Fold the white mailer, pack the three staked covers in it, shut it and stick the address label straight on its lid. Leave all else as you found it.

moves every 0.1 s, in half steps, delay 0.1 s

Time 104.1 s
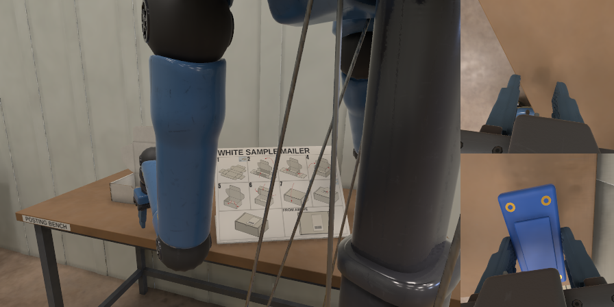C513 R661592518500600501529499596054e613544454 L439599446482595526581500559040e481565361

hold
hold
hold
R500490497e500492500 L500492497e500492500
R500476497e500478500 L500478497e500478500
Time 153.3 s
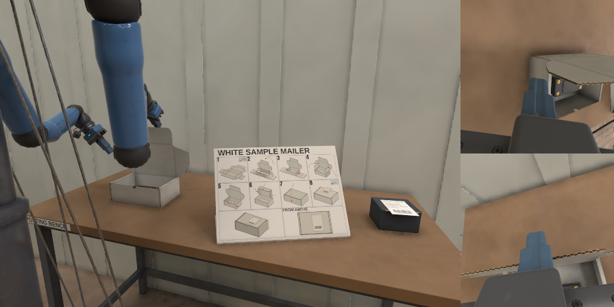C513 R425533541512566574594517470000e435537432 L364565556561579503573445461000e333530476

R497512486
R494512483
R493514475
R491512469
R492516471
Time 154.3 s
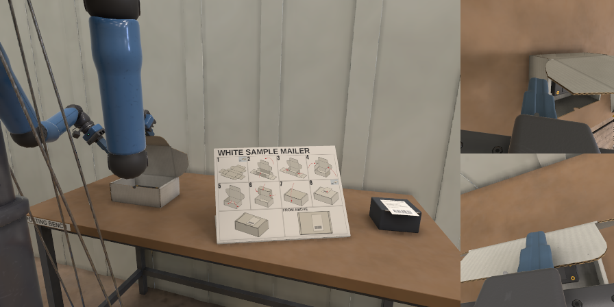C513 R421542528512565575594518470000e437539418 L364565556561579504573445461000e333530476

R503564503
R504552509
R505542513
R503514505
R498476492
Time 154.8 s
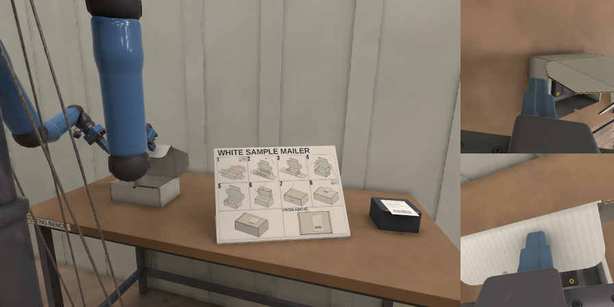C513 R421555529512566574594517470000e439540413 L364565557561579503574445461000e333530476

R498446492
R502434502
R512428510498498502500
R524424507497496503500
R542444497493492506500
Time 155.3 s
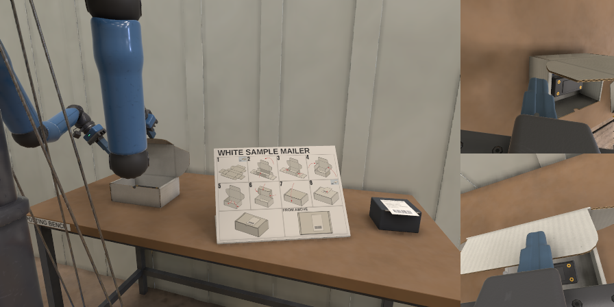C513 R424537529510567573594518471000e437539420 L364565557561579503573445461000e333530476

R565482480488484511500
R581506466483478514500
R588514463481476514500
R585522467481478516500
R581534476482482520500
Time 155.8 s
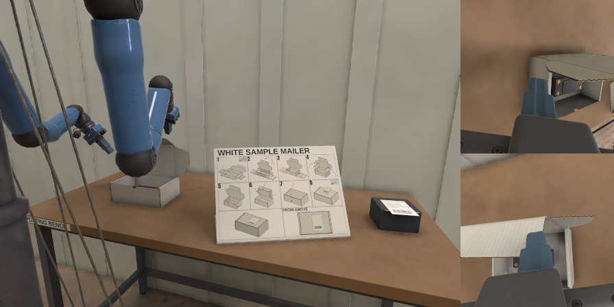C513 R442537522490576564595526484000e441539421 L364565556561579503573445461000e333530476

R573548488482484522500
R567560498482488522500
R560568503481490525500
R554572511481492525500
R542576524482494522500 L511502504
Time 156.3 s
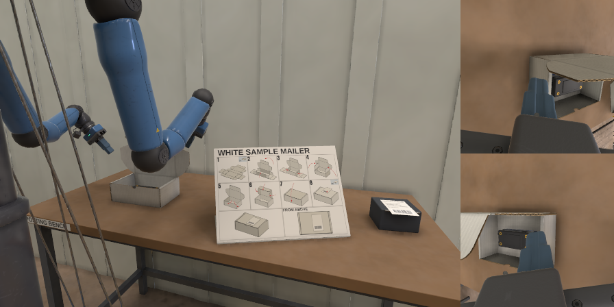C513 R461552520464581547589545491000e449538426 L364565557561579503573445461000e333530476

R525578538484494522500 L526508509498500500500
R512560534489496515500 L529510510
R504528518495500505500
hold
hold
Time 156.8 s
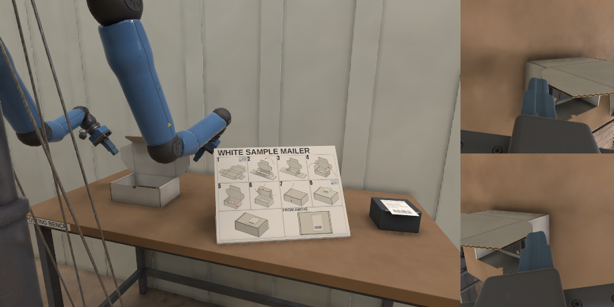C513 R466567527451579537582556489000e456534436 L369567559561579502574444461000e335529477

hold
R500498498500500500500
R498500502 L504500501
R485500505 L518500496
R471500508 L530500489
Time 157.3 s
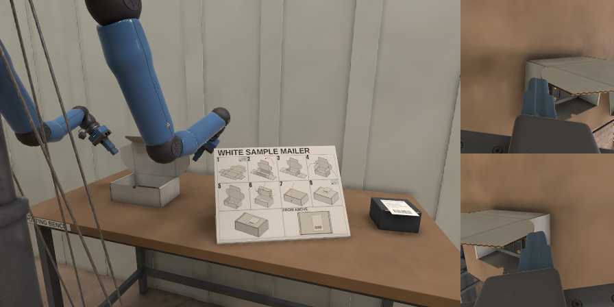C513 R465566527452579538582556489000e456534436 L370566558561579503574444461000e335529477

R473500506 L526500488
R484498501 L513500493
R491498496 L504498491
R492498490 L503498487
R488500484 L502500481
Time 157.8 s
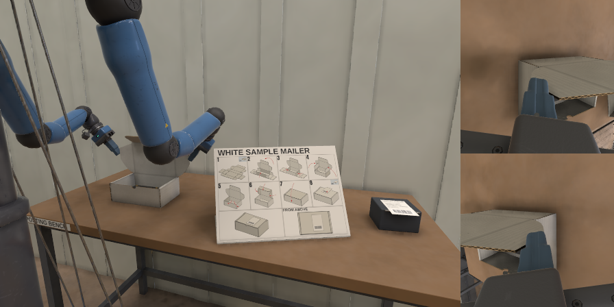C513 R461566527452579538583555489000e454535435 L373566555561579503574445461000e336531474

R484500481 L503500475
R481500478 L501500469
R476500474 L503500465
R467500468 L509502455
R458500468 L518500449
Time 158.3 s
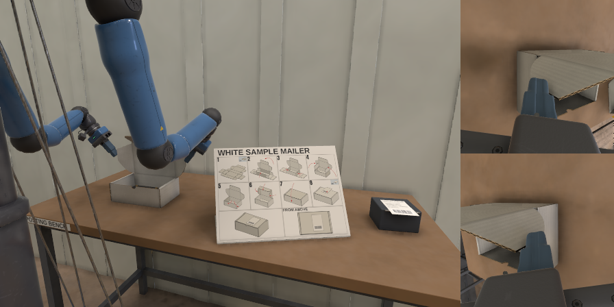C513 R456567521452579538583555488000e450537428 L373567547561579503574445462000e336534467

R449500472 L527502447
R442502480 L537502451
R439502493 L546502457
R439502503 L552502468
R446500514 L555502480
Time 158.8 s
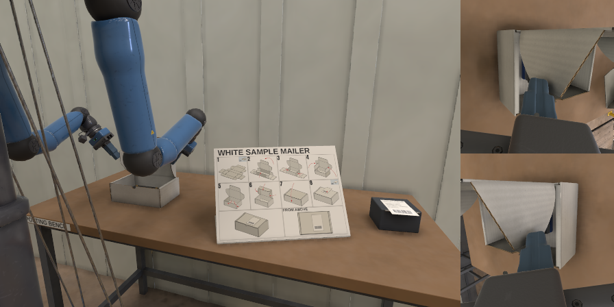C513 R441567517452579538583555489000e445539421 L383567535561579503574445461000e338537456

R459500517 L545500490
R507500503 L495500505
R556500484 L445500518
R576496484 L429496532
R577492498 L437492542
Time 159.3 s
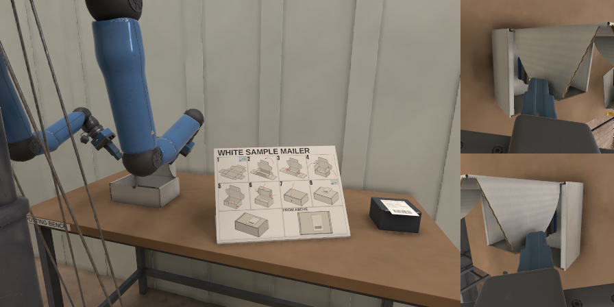C513 R446567516452579538582556489000e446539422 L379567538561579503574444461000e338537458

R566484523500506500500 L459484556500496500500
R549480545500512500500 L485478565500488502500
R515478562500516500500 L523476558500484502500
R484478567500516500500 L554478543500484500500
R462484549500510500500 L561484517500490500500
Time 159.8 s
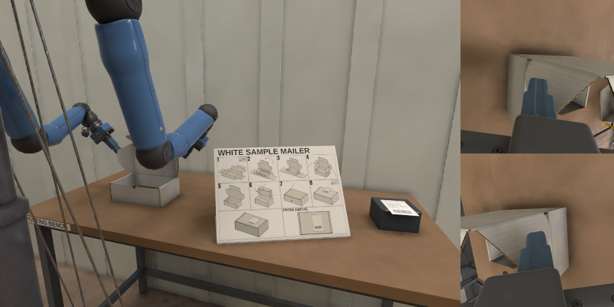C513 R455562527455579542581556482000e450537430 L378562552561579508577445468000e337533468

R453492527 L554494494500496500500
R455496512 L542498485
R466498505 L530498485
R478498505 L521498491
R488500503 L513500495
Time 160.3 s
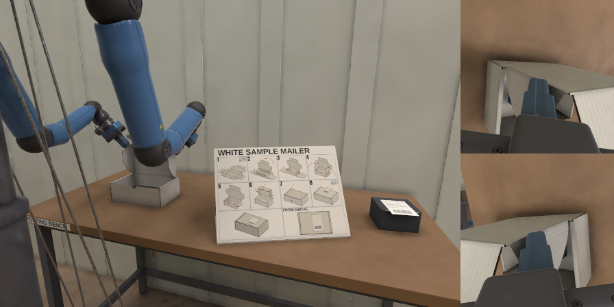C513 R445561533457579543580556479000e448536434 L389561551560579510578445471000e341533469

R492500502
R493500497 L505500493
R489500488 L502500483
R487502476503498503500 L498502474501502496500
R483504467509498502500 L494504464507502492500
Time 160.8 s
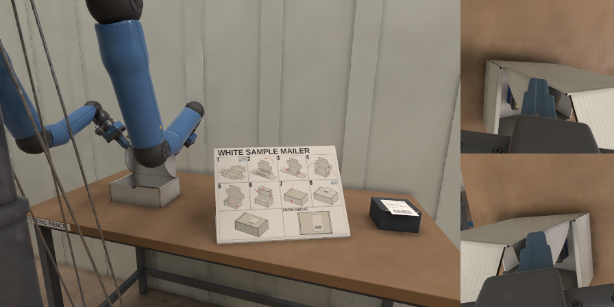C513 R444561532457579543580556479000e448536433 L390561549560579510578445471000e342534467

R482508463516498499500 L493508459514502491500
R481516457526498496500 L492516453524502489500
R478524454533498493500 L491524449530502485500
R478532454537498490500 L491532449534502487500
R479538458537496490500 L492538453534502487500
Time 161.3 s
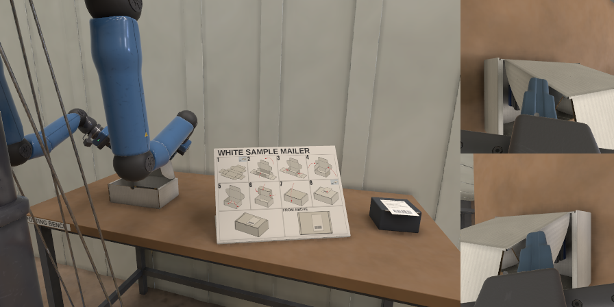C513 R440563520460569560583555492000e442540414 L386564538568569526572445458000e338539448

R482542463535496492500 L493544459534504487500
R483546469535498492500 L497546466534504487500
R484548475533498491500 L498548472532504487500
R486544481529496492500 L499546476528502490500
R488540484523498493500 L500542480523502493500
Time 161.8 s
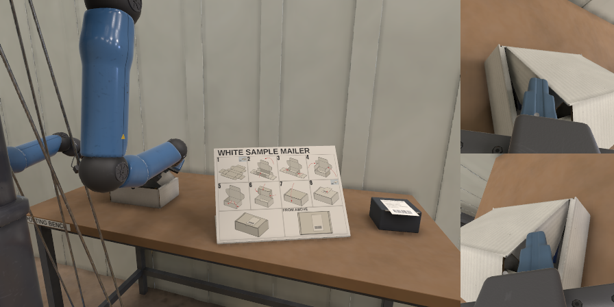C513 R437574511464549580588547511000e435538389 L383574528575549544565453440000e335539424

R496532489517498494500 L499534486517504494500
R519512492501496496500 L480514502502504502500
R544490495485494497500 L461492521490506512500
R546474504477494497500 L464474530483506516500
R536468513473494498500 L478466531479506517500
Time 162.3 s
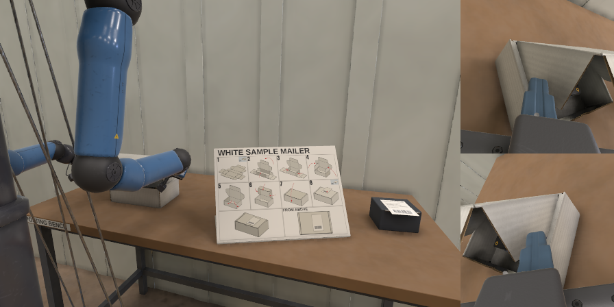C513 R443576508463550578589543514000e432538390 L376576530575550543564457436000e336540425

R532464516473494498500 L486462532479506517500
R530464514475496499500 L487464527481504514500
R518476508485498499500 L491478516488502509500
L497492505
hold
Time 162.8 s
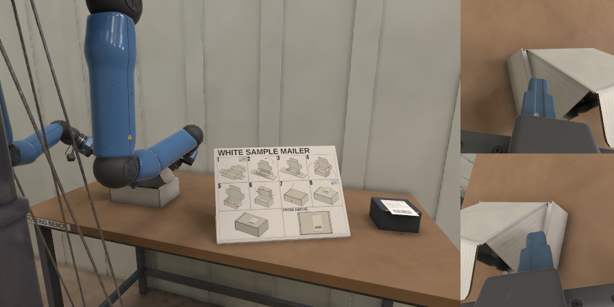C513 R449569511462563568589544510000e436539400 L374569536570563533567456440000e336540437

R500498498500500500500
hold
R500498500500498498500 L501500504498500500500
R497486495503492487500 L507504521486500503500
R493472487505486476500 L514506536475502505500
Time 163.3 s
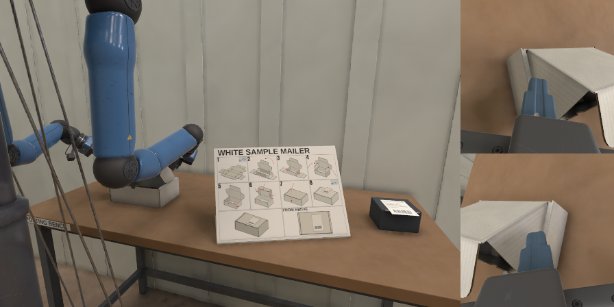C513 R448567511462564567591540513000e436539400 L374569537570565530567454442000e336540440

R490466484506482472500 L516506544469502507500
R491466486506482470500 L516506544467500507500
R489468488506482470500 L517504541467500507500
R487470488506480470540 L519504539467500509500
R482474492504480471540 L528506537467500509500
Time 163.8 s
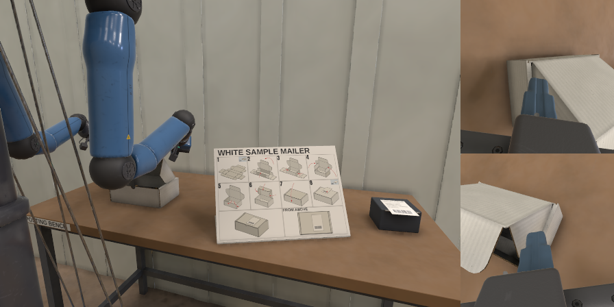C513 R446559507469569565595515528000e436539397 L379571548566574510570444456000e337536460

R476478495502480471540 L542510532469502507500
R473480500500480471540 L559518518473500506500
R468484505498480472540 L577524506479500507500
R465488508496480472535 L589528493483500506500
R461490508496480472500 L589528487485500505500
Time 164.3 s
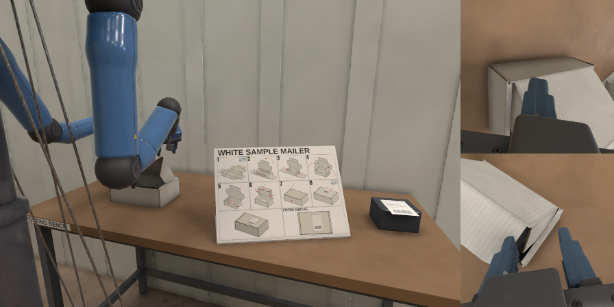C513 R439554507478577560588489546057e438539398 L395576553561578489573439471000e343528480

R461490508494478473500 L589528485487500505500
R459492509494478473500 L583526488488500503500
R459494511494480473500 L552516493
R460494513494480473500
R459492511494480471500
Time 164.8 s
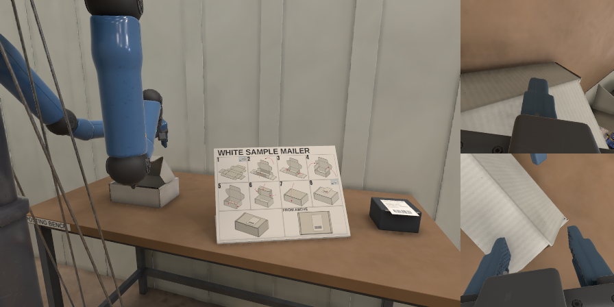C513 R428552510488584553572471563070e441540407 L414582550559579481575438477000e354521487

R457490511494480471500
R459490511494478473500
R461492510494478473500
R462492512494480473500
R462492512494480473500
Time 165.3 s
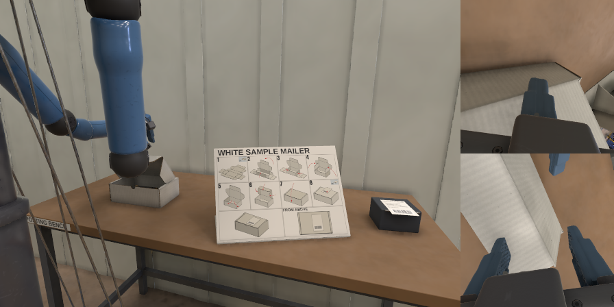C513 R416549513504588547545457578070e436539422 L414582550559579482575438477000e354521486

R460490513494480473500
R461494510496480474500 L502502498
R477518505499488484500 L509522494
R493544497499496494500 L518542488
R500556490498500500500 L520546479
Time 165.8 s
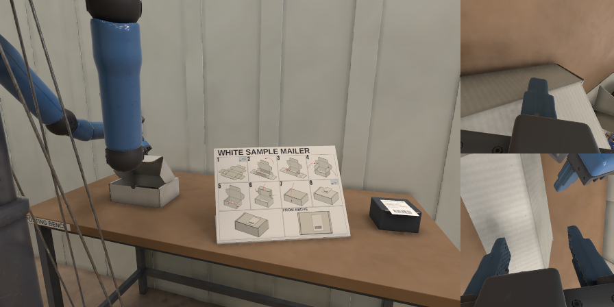C513 R408553515514588545526453585070e432538426 L415587549559579481575438477000e355521487

R499556486497500503500 L515540474
R498556492495500503500 L506524480
R500556502490500502500
R502552510486500503500
R504546518485500505500 L498502500
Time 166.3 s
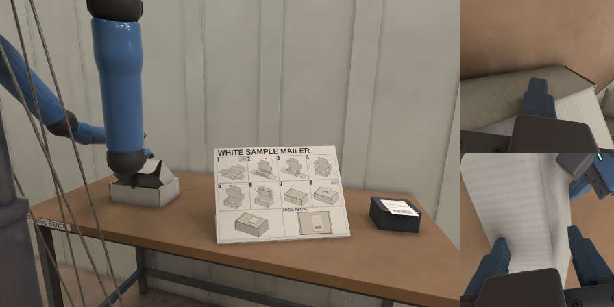C513 R408567514512591539527459587070e434539423 L418592545559579482575438477000e355522485

R505540523481500506500
R507536523475500507500
R504534511475500509500
R500538500477500509500
R499536494481500506500
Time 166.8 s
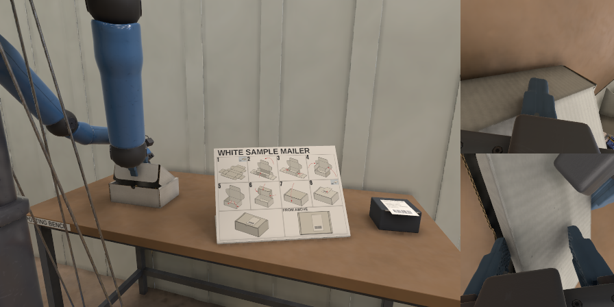C513 R409578518505598519529480594070e432536433 L417592545559579482575438477000e355522485

R498528490484500503500 L498500500
R497526484484500503500 L497496505
R496524482481500506500 L492490512
R496522482479500507500 L478478519
R497522484479500507500 L463466520
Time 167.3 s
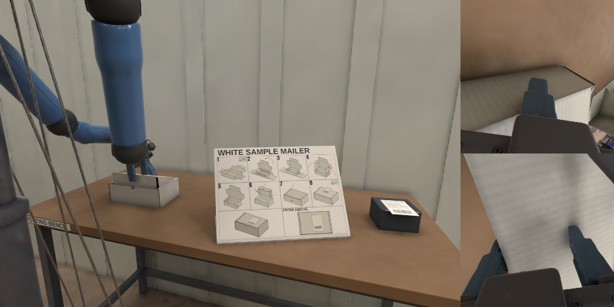C513 R408583515501600504530496595072e432535437 L416591547559579482575438477000e355522486

R497524486480500504500 L453458518
R498526490480500504500 L452458516
R498526492485500505507 L470474513
R499526494
R499524494
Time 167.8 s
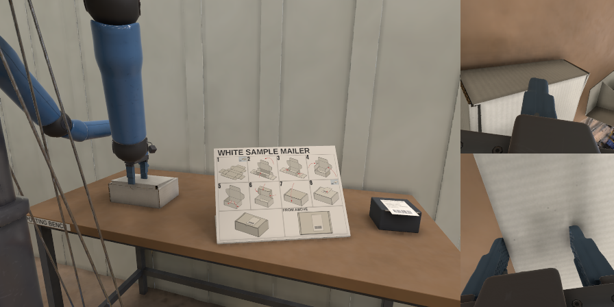C513 R408587513498600495530505595070e431534440 L406582551559579482575438477000e350523486

hold
hold
hold
hold
hold
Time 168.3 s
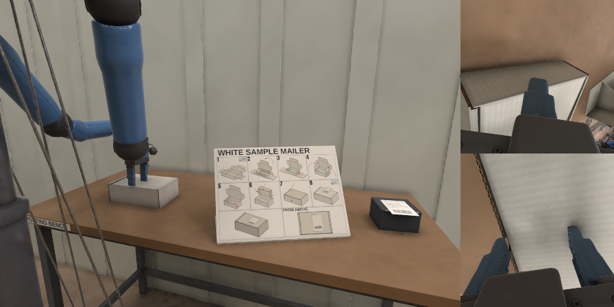C513 R408588513497600493530508595070e431534441 L406582551559579482575438477000e350523486

hold
hold
R500464498 L480470504
R502424502498500500460 L465446508
R516416517506506501460 L473460506
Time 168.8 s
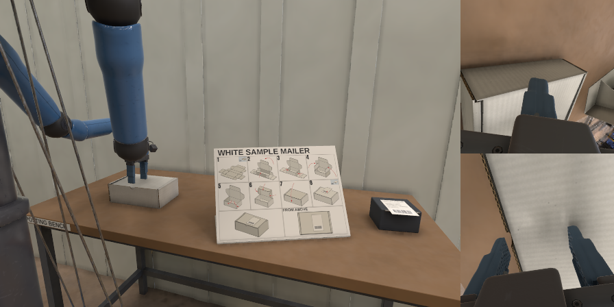C513 R408583513497600492530508595070e431534441 L403578552559579482575438477000e349523485

R531432528515514501460
R540440534518516500500
R543442536520518500460
R541442536521518502473
R538446535518516500500
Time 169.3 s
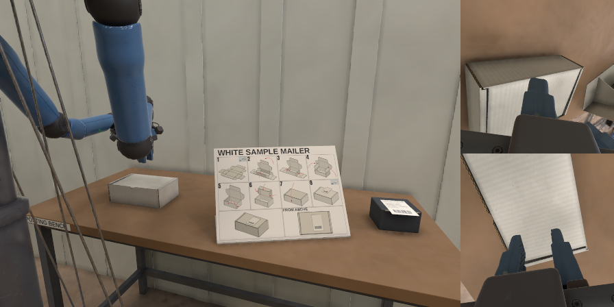C513 R418563523496599509544493590021e434533443 L401574552559579482575438477000e348524485

R521466522512510499500
R506488507
hold
hold
hold
hold
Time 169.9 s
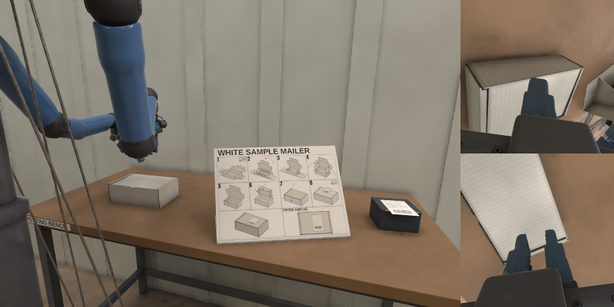C513 R421559525497599515548488587021e435533444 L401574552559579482575438477000e348524485

B500498499
B500493499
B500484500
L504498499500500502500 B499475500
B499468500
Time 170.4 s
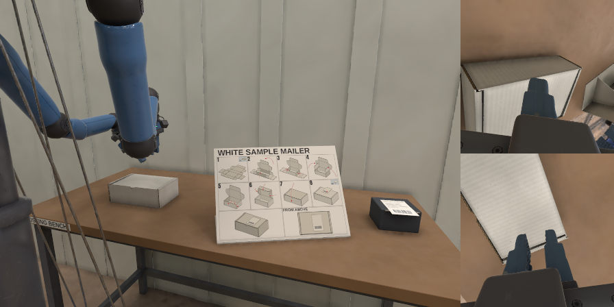C513 R423559525497599515548488587021e438533443 L403575551559578481575438477000e351524484

B499461499
B499454499
B498449500
B498446500
B498443499
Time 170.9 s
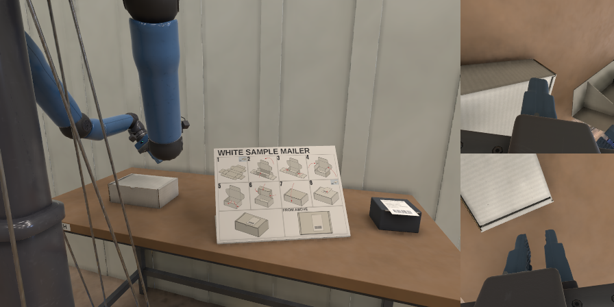C513 R446559518497599515548488587021e460533437 L426574545558579481575439476000e373523478

B498440499
B498439499
B498440499
B498442500
B498445500
